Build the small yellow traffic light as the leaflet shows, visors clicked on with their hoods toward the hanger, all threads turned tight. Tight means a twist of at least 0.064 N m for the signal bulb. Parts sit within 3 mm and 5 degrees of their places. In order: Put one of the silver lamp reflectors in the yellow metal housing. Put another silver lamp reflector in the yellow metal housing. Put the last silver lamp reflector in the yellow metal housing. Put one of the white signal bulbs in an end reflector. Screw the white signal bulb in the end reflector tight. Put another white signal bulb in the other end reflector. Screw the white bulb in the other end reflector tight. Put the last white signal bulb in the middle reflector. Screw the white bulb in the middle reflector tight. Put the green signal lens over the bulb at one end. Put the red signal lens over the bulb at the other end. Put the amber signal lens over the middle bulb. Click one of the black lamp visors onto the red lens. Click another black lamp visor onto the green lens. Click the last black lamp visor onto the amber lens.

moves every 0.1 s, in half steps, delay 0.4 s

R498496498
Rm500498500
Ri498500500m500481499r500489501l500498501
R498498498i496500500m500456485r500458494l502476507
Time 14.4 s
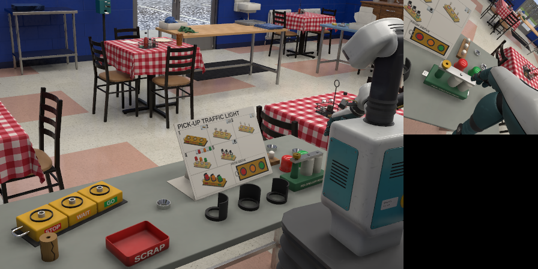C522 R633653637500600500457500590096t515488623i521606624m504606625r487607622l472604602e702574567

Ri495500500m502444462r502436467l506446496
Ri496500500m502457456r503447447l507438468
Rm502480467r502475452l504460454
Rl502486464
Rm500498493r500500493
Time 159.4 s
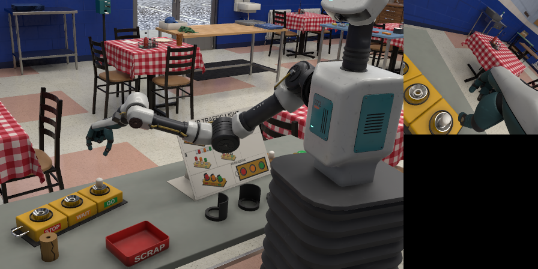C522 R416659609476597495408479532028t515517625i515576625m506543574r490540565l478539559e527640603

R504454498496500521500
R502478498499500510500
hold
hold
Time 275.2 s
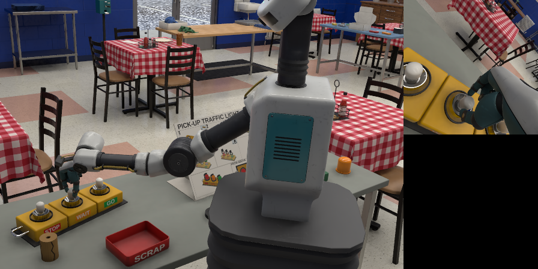C522 R396691586500600500424500565018t516524624i515568626m507545570r490542562l479541556e491636545

R502462498t500480500i500520500l500499501
R506436501500500502500t500479500i500521500r500499501
R519416508499504510500r500499501l500499501
R532408515498506518500
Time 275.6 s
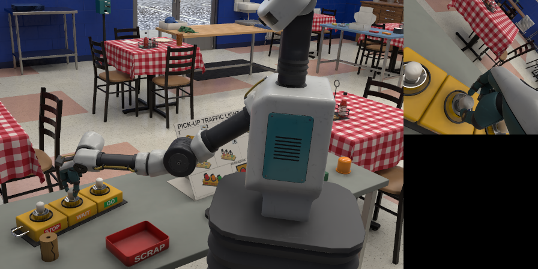C522 R396690586500600500424500565018t515524624i515570625m506544574r490542564l478541558e492636545

R547406523499508528500r500499501
R556406530498508534500t500499500l501500501
R565404537498510540500
R569396541499512546500
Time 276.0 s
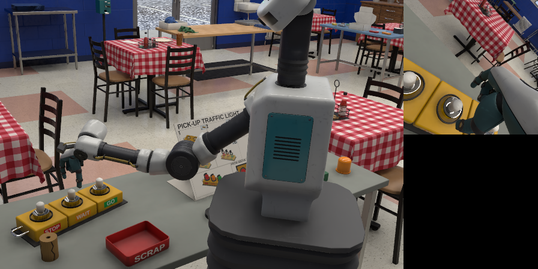C522 R398678587495600499425497566048t515504625i515590625m507544574r490541565l478539559e493638545

R569400539501512546500
R562406533503512542500
R551422526504510536500
R540438520503508528500
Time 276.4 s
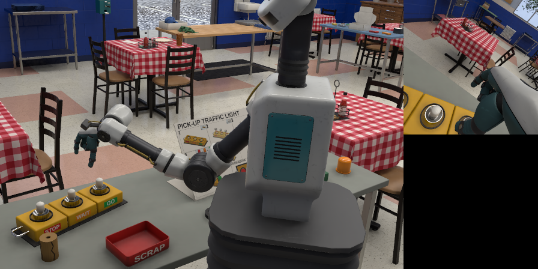C522 R410657595466594501434476572050t515502624i515591625m507544574r490540566l479539560e510652550

R527460511502504518500
R513478505
hold
hold
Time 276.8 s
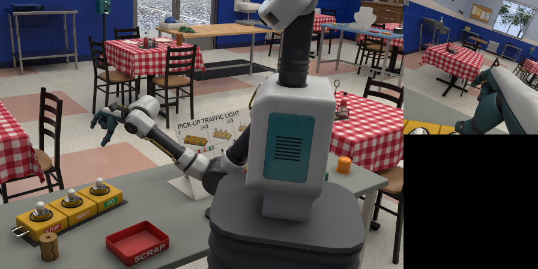C522 R420641601444582506448459575050t515502624i515591625m507544574r490540566l479539560e522657557

hold
hold
hold
B499499498
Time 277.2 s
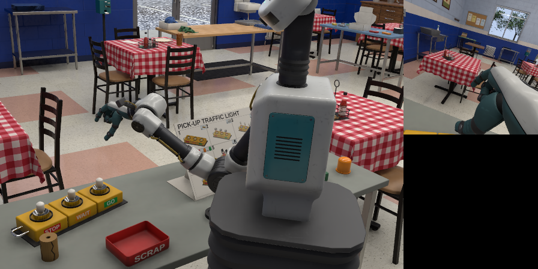C522 R422638602441580506450457575050t515502624i515591625m507544574r490540566l479539560e524657559

B495496493
B490492486
B485487479
B480483471
B474479465
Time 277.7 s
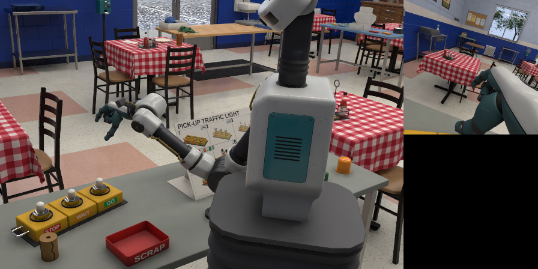C522 R423638603441581507450457576050t515502624i515591625m507544574r490540566l479539560e526657560

B471476460
B468474456
B465473451
B463472449
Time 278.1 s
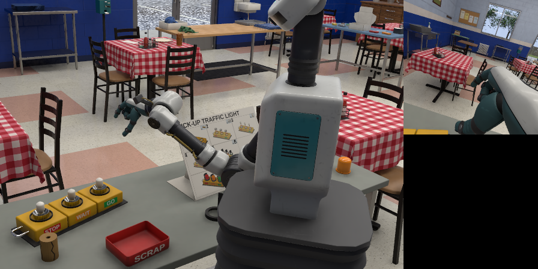C522 R439638616442581511456457579050t515502624i515591625m507544574r490540566l479539560e536657565

B463471448
B463471448
B464472450
B465473452
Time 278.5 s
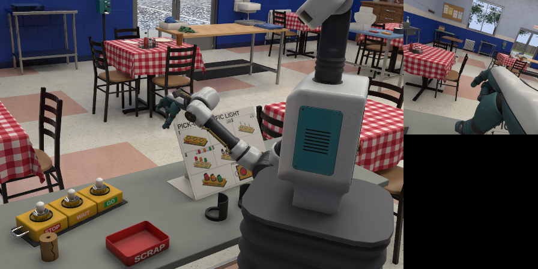C522 R479638641444581520468457585050t515502624i515591625m507544574r490540566l479539560e569657575

B468474455
B471476459
B476480466
B479483471
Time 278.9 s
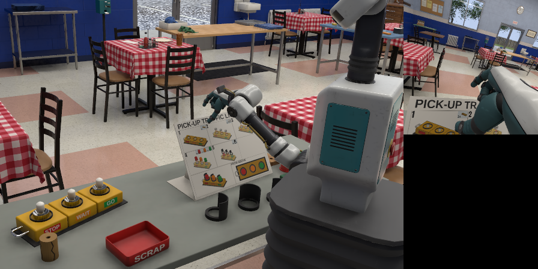C522 R520638659448580528482457589050t515502624i515591625m507544574r490540566l479539560e599657580

B484487478
B490491485
B495496492
hold
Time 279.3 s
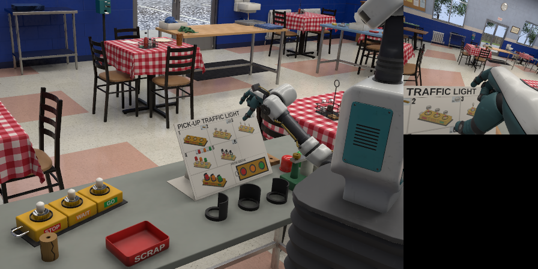C522 R549638667451580533491457590050t515502624i515591625m507544574r490540566l479539560e617657581

hold
hold
hold
hold
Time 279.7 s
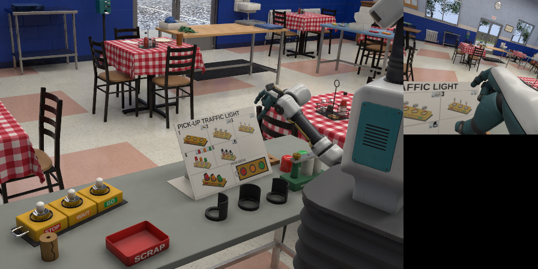C522 R560638669452580535494457590050t515502624i515591625m507544574r490540566l479539560e627657580

hold
hold
hold
hold
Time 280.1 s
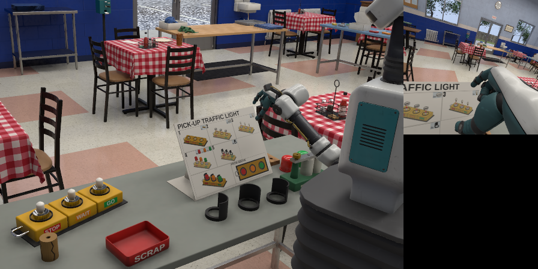C522 R560638669452581535494457590050t515502624i515591625m507544574r490540566l479539560e627657581

hold
R517510508496502500500
R536526520492504503500
R558544536488506503500
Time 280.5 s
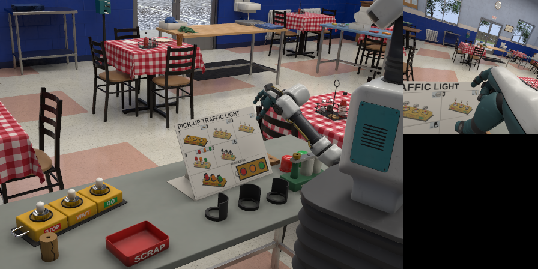C522 R560638669452581535494457590050t515502624i515591625m507544574r490540566l479539560e627657581

R571554544486506504500
R580562551484508504500
R584566553482508504500
R587566555483508506500
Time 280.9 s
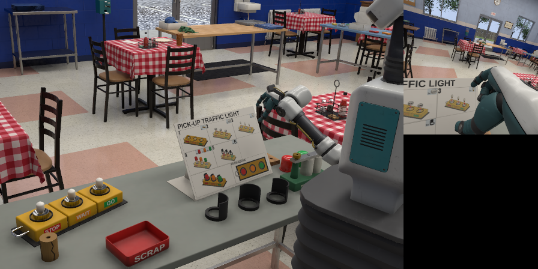C522 R566644673452581532497462592050t515502624i515591625m507544574r490540566l479539560e637656584

R587566555483510506500
R587568555483510506500
R587568555483510506500
R587568555483508506500
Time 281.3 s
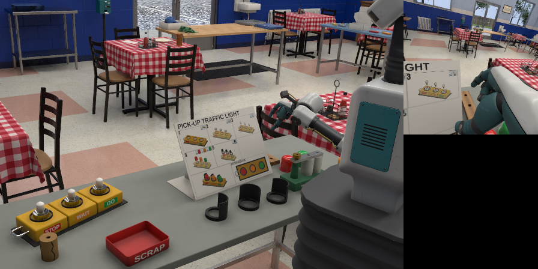C522 R583657684450583525503473596050t515502624i515591625m507544574r490540566l479539560e658651591

R587568555485508506500
R582564553485508506500
R576558548487510506500
R563546541489508505500
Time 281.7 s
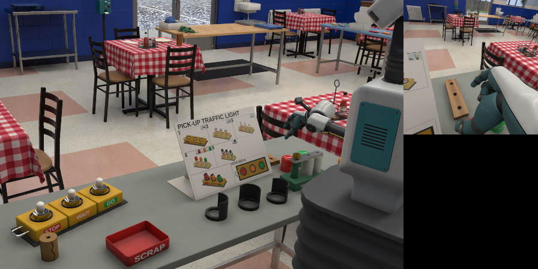C522 R601672695448583518510485598050t515502624i515591625m507544574r490540566l479539560e670643596

R552540532491506505500
R535526522494504503500
R523516511496504500500
R511506505
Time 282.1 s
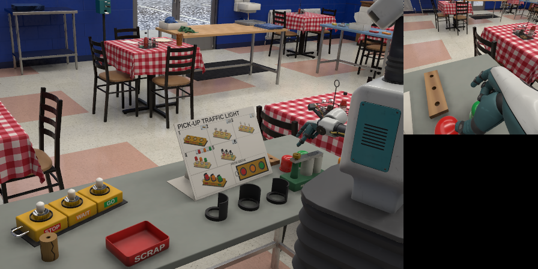C522 R615683704445583513516495599050t515502624i515591625m507544574r490540566l479539560e672640599

R504500500
R500498498500500500500
R500496496
hold
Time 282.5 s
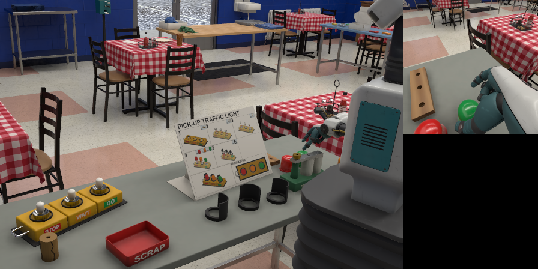C522 R622689708444582511518500598050t515502624i515591625m507544574r490540566l479539560e669638601

hold
hold
R500512496
R500530496
R500546496
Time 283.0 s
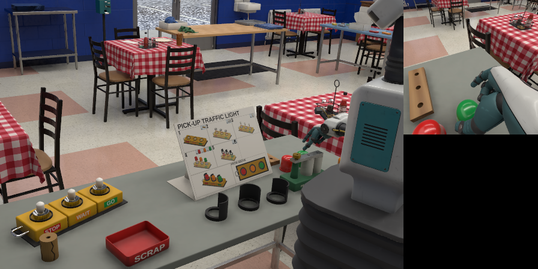C522 R622689709443582511518500598050t515502624i515591625m507544574r490540566l479539560e669638602

R500548498
R498546498
R498534496
R500518496
hold
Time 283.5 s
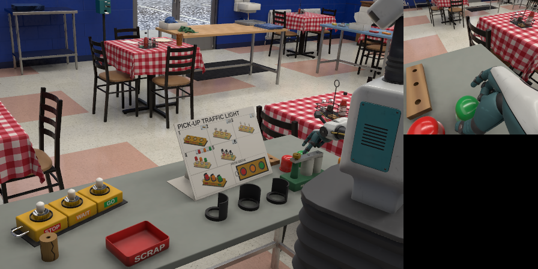C522 R623695709443582511518500598050t515502624i515591625m507544574r490540566l479539560e665640602

R500496496
hold
hold
Rt500512500i500487500
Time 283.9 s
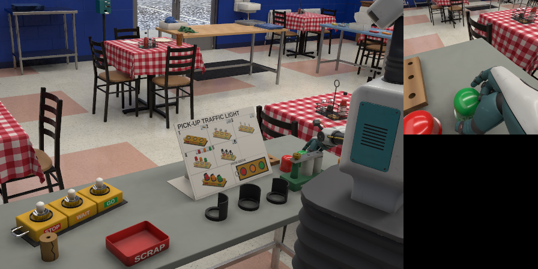C522 R622703709443582511518500598050t515502624i515591625m507544574r490540566l479539560e659641602

hold
Rt500511500i500488500
Rt500508500
Rt500502500i500496500
Rt501508499i501489499m500500497r500501498l500500498
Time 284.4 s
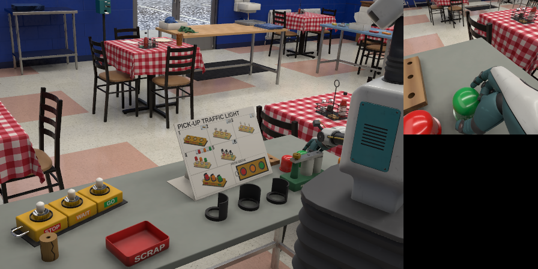C522 R622703709444582511518500598037t515510625i515581625m507544574r490540566l479539560e659641602

R500496496t501514498i501482497r500500497
Rt501516498i502483497m500500497l501500497
R500480496t501519497i502482497m500500497r500500497
R500456496m500500497r500500497l501500498
R495422491m500500497l500500498
R488394481500498500500m500500497r500500497l500500498
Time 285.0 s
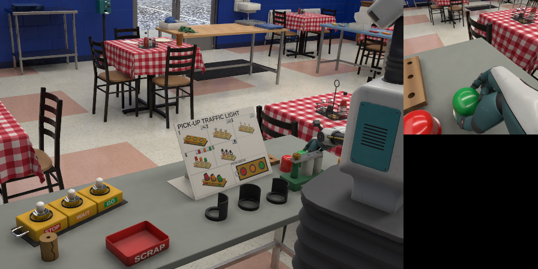C522 R622703709444582511518500598034t515512624i515578625m507544572r490540564l479539558e659641602

R476376468
R467372457m500500497r500501497l500501498
R451388441500498500500
R435420423500496500500m500500497r500501498l500501498
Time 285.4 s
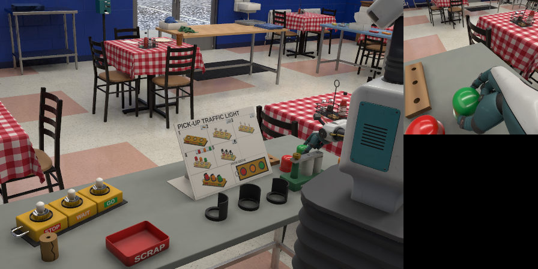C522 R622693708444582511518500598033t515513624i515578625m507544568r490540561l479540555e665640601

R421454406498494500500
R412480397498494500500
R408492394500494500500m500501499r499501499l500501499
R407496392500494502500
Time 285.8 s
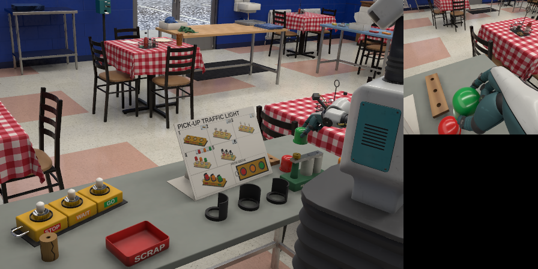C522 R614670699444582510517499598033t515513624i515578625m507544565r490541558l479540553e680632601

R410490393
R410482395500496500500r500501499
R410468397500494500500
R414454401
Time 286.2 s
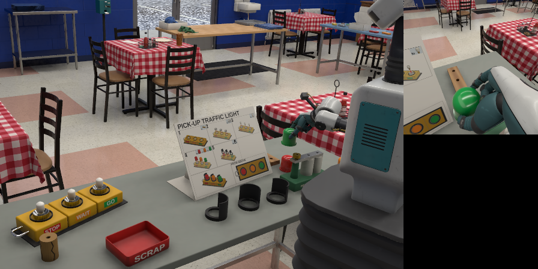C522 R597666679444582508514500599033t515513624i515578625m507544563r490541557l478541552e680638595

R421448408498496500500
R428450415498496500500
R440458430500496500500
R454468445500496500500
